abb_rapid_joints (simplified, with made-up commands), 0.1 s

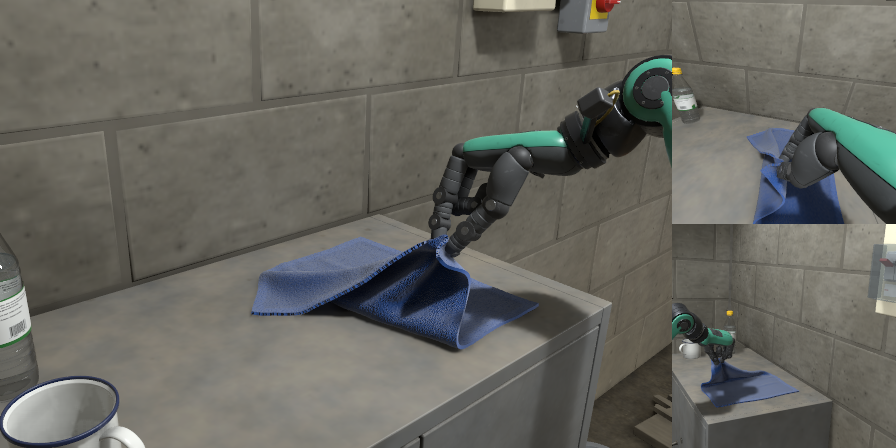R joints 8 1 126 27 -80 9, 602 68 118, 16 46 -87, 99 -5 16, 0, tips 20 51 153, 24 71 155, 9 56 78. Camera 158 631 400, 71 -61 -35, -65 -76 1
MoveAbsJ [8.4,1.2,126.1,26.7,-80.5,9.2], v10, fine, tool0;
g_MoveTo 0.0;
Set_thumb [20.4,50.6,153.3];
Set_index [24.3,71.0,155.5];
Set_middle [8.6,56.3,78.4];

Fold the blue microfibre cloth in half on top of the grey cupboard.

MoveAbsJ [15.8,0.3,121.8,38.2,-78.7,2.8], v500, fine, tool0;
Set_thumb [23.8,75.2,143.2];
Set_index [29.0,45.2,144.7];
Set_middle [8.6,56.3,78.2];
